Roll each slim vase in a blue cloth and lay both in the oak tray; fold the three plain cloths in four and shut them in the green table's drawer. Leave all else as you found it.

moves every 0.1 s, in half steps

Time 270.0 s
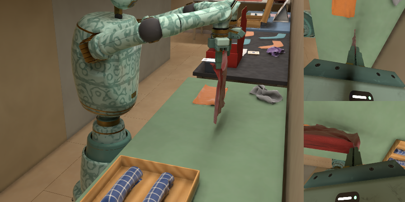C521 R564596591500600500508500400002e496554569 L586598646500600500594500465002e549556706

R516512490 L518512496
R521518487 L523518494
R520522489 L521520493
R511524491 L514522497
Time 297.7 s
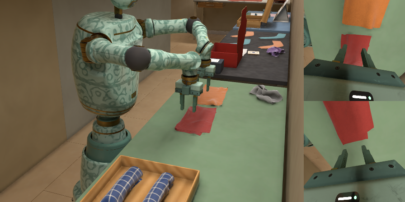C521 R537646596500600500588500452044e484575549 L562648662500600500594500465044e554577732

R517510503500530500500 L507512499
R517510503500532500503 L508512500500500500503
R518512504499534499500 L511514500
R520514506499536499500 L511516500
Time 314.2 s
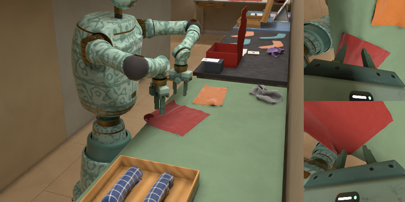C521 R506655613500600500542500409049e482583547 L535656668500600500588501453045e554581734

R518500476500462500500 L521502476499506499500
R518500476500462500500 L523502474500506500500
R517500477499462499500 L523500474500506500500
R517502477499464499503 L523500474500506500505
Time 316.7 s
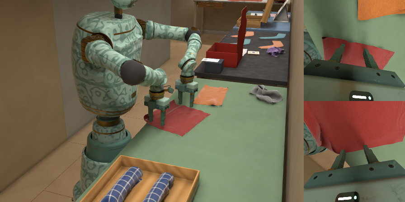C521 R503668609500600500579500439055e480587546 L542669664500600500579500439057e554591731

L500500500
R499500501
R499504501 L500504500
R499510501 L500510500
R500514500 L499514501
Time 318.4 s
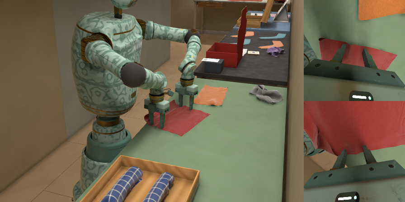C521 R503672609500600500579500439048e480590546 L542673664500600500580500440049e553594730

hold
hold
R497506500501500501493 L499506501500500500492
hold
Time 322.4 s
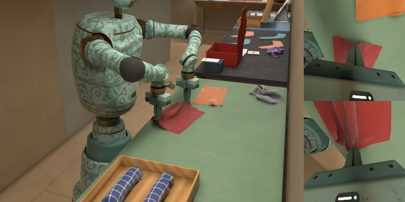C521 R504662609500600501579500439002e479584545 L543663664500600499580499439003e554588732

R511456497 L510454499
R516456496500498500500e501466504 L510458499
R521456493500496500500 L516458499501496501500
R530456490500494500500 L521456496500494500500
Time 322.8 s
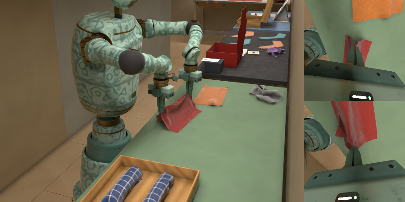C521 R508652608500600501581501441002e479577545 L546653663499600500581500441003e554582732

R535456487500494500500 L527456493501492499500
R538458484499492501500 L530456493501492499500
R542460483499492499500 L530458493500492500500
R544464484499492499500 L530464493500492500500
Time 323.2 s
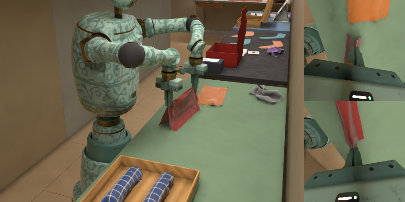C521 R516643605500600500584500445002e479571545 L553644662500600500584500446003e554576732

R544468484499492499500 L531468491500492500500
R545472483500492500500 L533472490500492500500
R548476483500492500500 L534476491500492500500
R551476483499490499500 L535476493500492500500
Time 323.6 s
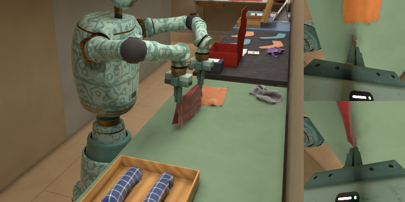C521 R527638601500600500587501451002e480567547 L560638660499600500587500451003e554572731

R554478483499490499500 L537476491500490500500
R554480483499492499500 L538478490500490497500
R554482480500492500500 L538482490500492497500
R552482481500492500500 L538484490500492500500
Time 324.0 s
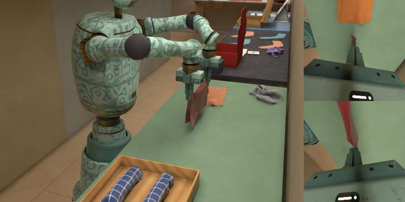C521 R538633597499600500590501457002e484565551 L568634658500600500590500456003e554570728

R548486483499492499500 L535486490500492500500
R544492484499494499500 L534490491499492499500
R540496486499494499500 L528494491499494499500
R535500487 L525500491500496500500
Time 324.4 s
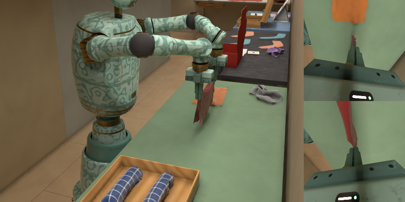C521 R548632594500600500592500461002e488564555 L575632656500600499592500461003e554570725

R532502487500496500500 L524502493501496499500
R531504489500496500500 L524504493
R530504490499496499500 L523504491500496500500
R527504490 L521504493
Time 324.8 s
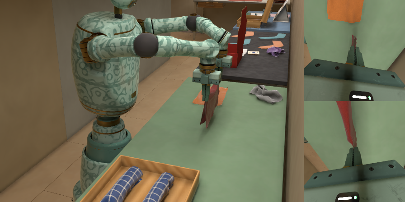C521 R555633592500600500593500463002e492566558 L580633654499600500593501464003e554572721

R523504491501498499500 L520504494499496499500
R520504491501496499500 L517504494
R518502493 L514502494
R514502494 L511502497500498500500
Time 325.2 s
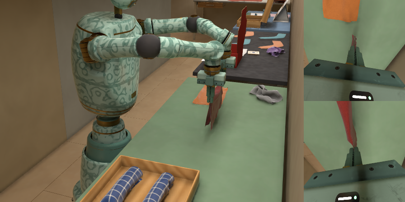C521 R559634590500600500594500465002e494567560 L584634653500600500594500465003e554573718

hold
R501500499 L500500500
L499498499
hold
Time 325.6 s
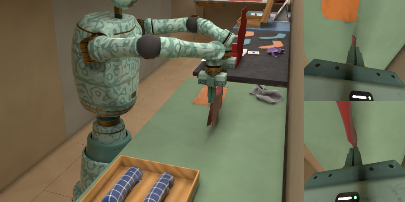C521 R560634590500600500594500465002e494567561 L585635653500600500594500465003e554573718

hold
hold
hold
hold
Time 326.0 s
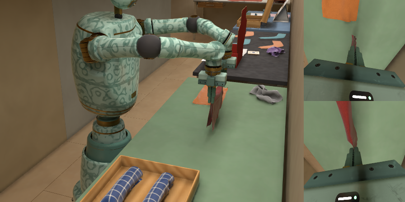C521 R560634590500600500594500465002e494567561 L585635653500600500594500465003e554573718

hold
hold
R499498501
hold
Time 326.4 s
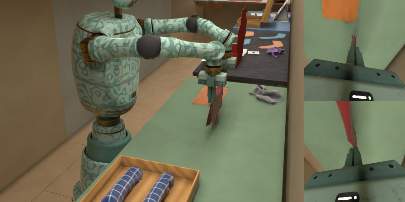C521 R560634590500600500594500465002e494567561 L585635653500600500594500465003e554573718

hold
R487498504 L489498506
R472496511 L472496511
R456492516 L455494517
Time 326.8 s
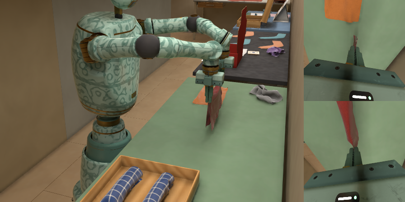C521 R556633592501600500594500465002e493567559 L581634654500600499594500465003e554573720

R446490520 L445492521
R441490523 L442492524
R439492524 L439494524501500501500
R441494523 L439494524
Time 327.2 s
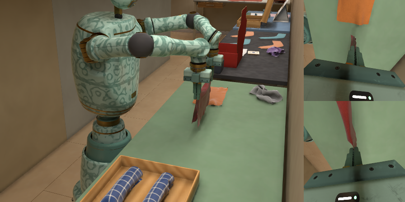C521 R543632596501600500594499465002e487564554 L568633659500600500594499465003e554570728

R445496521 L446496523
R451498519 L452498520
R455498517 L455500517
R456500518 L458502517
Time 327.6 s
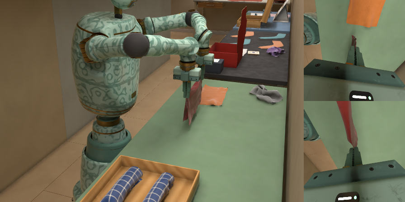C521 R533632600501600500594499465002e483564550 L558633663500600500594500465003e553568733

R458502517 L458502517
R459502516 L459502516
R460502514 L462504516
R465504513 L466504514
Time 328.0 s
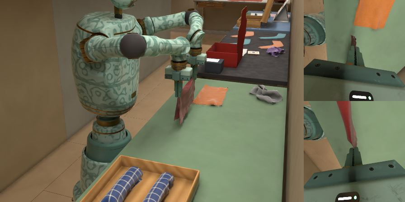C521 R525632603501600500594499465002e480564548 L550634666500600500594500465003e552567736

R468506513501498501500 L468504513
R472504511 L470504513
R473504510 L473504510
R476506510 L477506509
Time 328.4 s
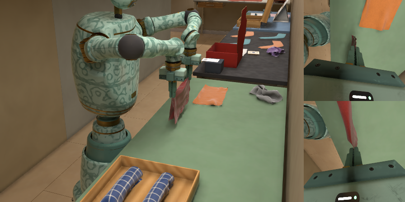C521 R519634605500600500594500466002e478564547 L544635668500600500594500465003e552567738

R477508509 L477508509
R482506507 L480508509
R486506506 L484506507
R490504504 L492502503
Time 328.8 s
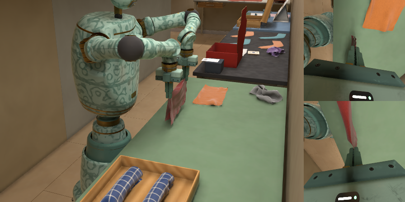C521 R515635607500600500594500466002e478565546 L540637670500600500594500465003e552567739

L496500501
hold
hold
hold
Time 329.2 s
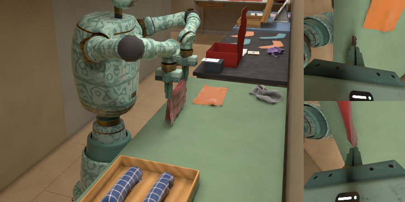C521 R515635607500600500594500466002e478566546 L540637670500600500594500465003e552567739

hold
hold
hold
R504506499500500503500 L506506497501500501500
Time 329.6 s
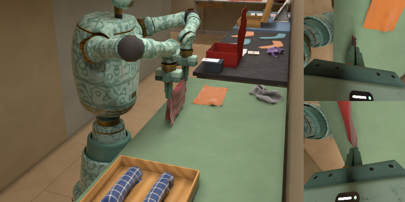C521 R515636607500600500594500466002e478566546 L540637669500600500594500465003e552567739

R510512496501500504500 L511514494501500504500
R516518493503500506500 L516518493503500506500
R520520491503500506500 L518520493503500506500
R520520491501500507500 L521520493503500506500
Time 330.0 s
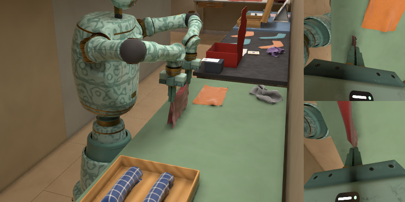C521 R519640605495600502594505466002e480568547 L544641668495600502594505465003e553570737

R521520493501500507500 L521518493501500507500
R525520491503500506500 L523518491501500507500
R525520489503500506500 L525520489503500506500
R527522487503500506500 L527522487503500506500
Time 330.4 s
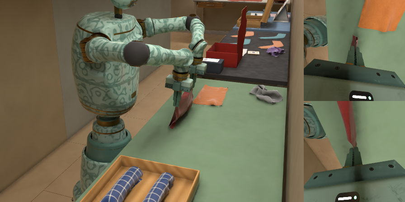C521 R524644603490599504593511466002e483571549 L549645666490599504593511465003e554574734

R528522489501500507500 L528522489501500507500
R527526490501500507500 L530524490501500507500
R528528489501500507500 L530528490503500506500
R530530487503500506500 L530530487503500506500
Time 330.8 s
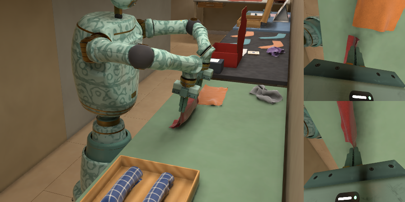C521 R531650601484599505592517466002e487574552 L556651664485599506592516465003e554579730

R532530487503500506500 L530530487503500506500
R531530489503500506500 L530530487501498507500
R528530489500500506500 L528530489501498507500
R525530489501500507500 L528526489503500506500
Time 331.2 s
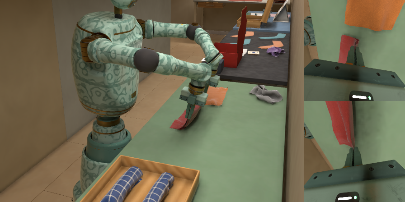C521 R537657598479597507591522466002e491579556 L562658661479597507591523466003e555584724

R527526490503500506500 L528526489503500506500
R525526489503500506500 L525526489503500506500
R525524489501500507500 L524524490503500506500
R524524490501500507500 L525522491503500506500
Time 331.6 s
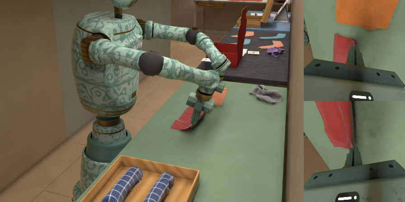C521 R543662596474596510590528467002e496583561 L568663659474596510590528467003e554589717

R524522490501500504500 L524522490503500506500
R521520490501500504500 L521520490501500504500
R520516491 L520516491500500503500
R517516494500500503500 L517516494501500501500
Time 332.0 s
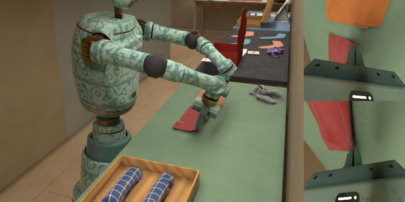C521 R548667594471595511589531467002e500587566 L573668657470595511589532467003e553594710

R514514494 L517514494501500501500
R513512496501500501500 L514512494
R510508496 L510508496
R506504497 L504504499500500500500
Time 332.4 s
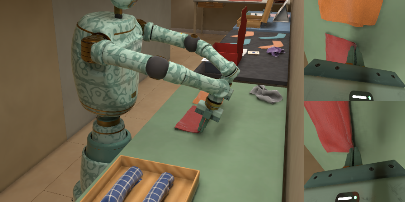C521 R551669593469594512589533467002e502590570 L576670656470595511589532467003e551596705

hold
hold
hold
hold
R500498500499500501515 L501498499500500500515
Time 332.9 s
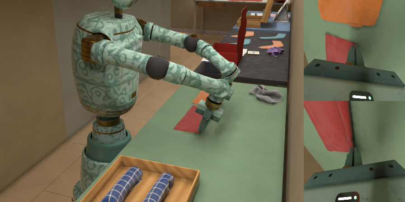C521 R551669593470595512589533467002e502590571 L576670656470595511589532467003e551597705

R504496499499500501517 L504494499500500500517
R508490497499500499500 L507490496
R510484496499500496500 L510484496499500496500
R513476496499500493500 L511476494499500493500
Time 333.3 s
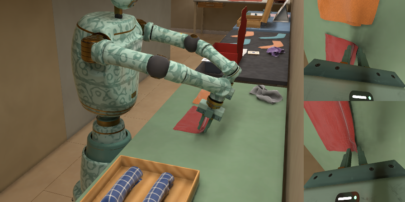C521 R553667593470595511589532467019e503589572 L578669655470595511589532467020e551596704

R513472496497500492505 L513470496497500492505
R510468496496500490500 L508468497496500490500e510470518
R504464499496500487505 L504466499494500489505
R499458501494500486500 L500460503494500486500
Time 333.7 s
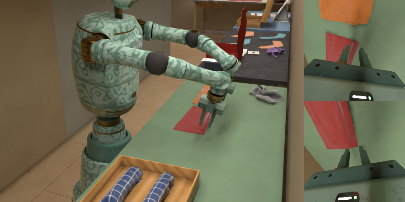C521 R555661592478597508591524466029e501584568 L580662655478597508591524466030e553590707

R494454503494500483505 L494456503493500482505
R489454506494500480500 L489454506493500482500
R483458506494500483505 L482456507494500483505
R475460506494500486500 L476460510494500486500
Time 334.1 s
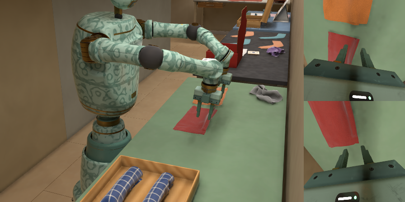C521 R553652592491600503593510465039e495577560 L578653655491600504593510465040e555582717

R467464504496500487505 L470464513493500487504
R466468503497500489500 L470470513496500490500
R469474500497500492500 L473476510497500492500
R480486500 L483488506
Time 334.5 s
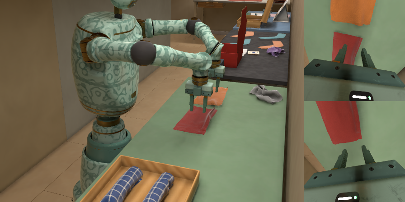C521 R546645593499600500594501465044e488571553 L572646658500600500594500465044e555577726

hold
R500500500500500500500
R500500500
hold
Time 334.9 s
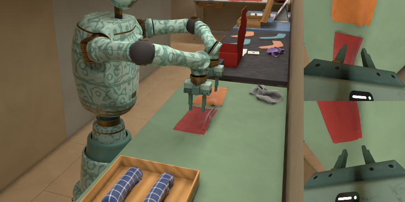C521 R545645593500600500594500465044e488571553 L571646658500600500594500465044e555576726

L499498501
B501506501
B504516503
B507527506
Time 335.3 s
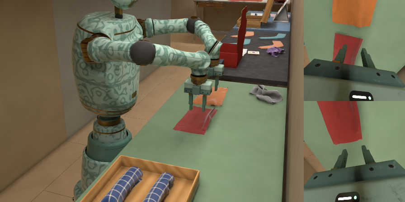C521 R547645595500600500594500465044e490571555 L572646660500600500594500466044e556576729

B509538509
B511547510
B513554511
B514560513
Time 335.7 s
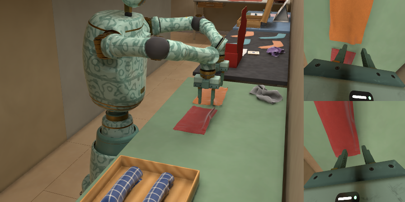C521 R560645615500600500595500468044e504571574 L584646681500600500595500468044e565576749

B515563514
B515566514
B515565514
B515562514
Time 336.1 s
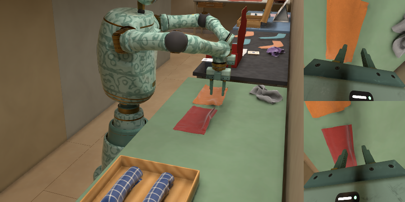C521 R578645644500600500596500472044e524571600 L599646712500600500596500472044e577576778

B514556513
B512549511
B509541509
B507532506
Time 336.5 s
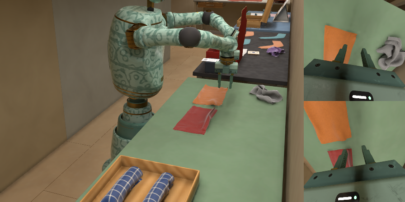C521 R591645668500600500597500475044e538571622 L610646736500600500597500476044e586576801

B505520504
B502509502
hold
hold
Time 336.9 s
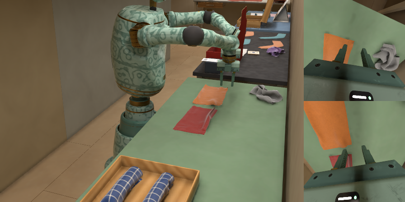C521 R594645673500600500597500476044e542571627 L612646741500600500597500476044e588577807

hold
hold
hold
hold
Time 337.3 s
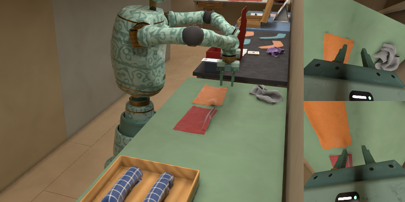C521 R594645674500600500597500476044e542571627 L612646741500600500597500476044e588576807

R504500507503508497500 L503496506497492500500
R514502514506516497500 L511494511496484499503
R520502520507522496500 L517492517496480499500
R521502521508526494503 L518490518494478500500
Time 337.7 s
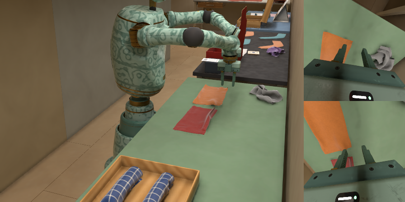C521 R597645676502600503594499466044e542573628 L614645743500600498599499486047e587576810

R521502524510530493500 L518490521492474500500
R526502525510532493500 L520488523493472499500
R528504528510534493500 L523488523493470499500
R528504528511534491500 L526488523492468500500
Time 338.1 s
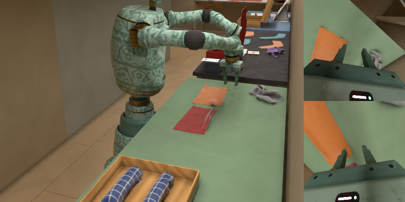C521 R602646681508599509584498445047e544576630 L619643748502600492600499506047e586575815

R530504527510534490500 L524490524492468500500
R530504530510534490503 L523490523492468497503
R530504530510534493500 L523492520492470497500
R531504528510532493500 L521494518493470499500
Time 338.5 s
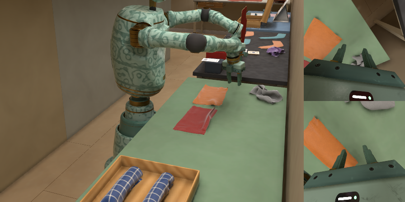C521 R609647687517598513567499426050e546580633 L624641753505599487596499530050e584575821

R531506528508528491500 L521496516493470499500
R530508527508526489500 L521496513493470496500
R531508528506526486500 L521498513493470496500
R533510530504528484500 L520500511494470494497
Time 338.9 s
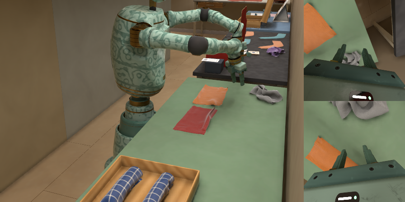C521 R615649693527595514550499413050e549584636 L629640756511598483586499550050e583575824

R537512534504528484500 L521502513493468493497
R537516534504528484503 L521502510493468493500
R537516534504526484500 L521502510493468493500
R537516534504526484500 L521502510493466493500
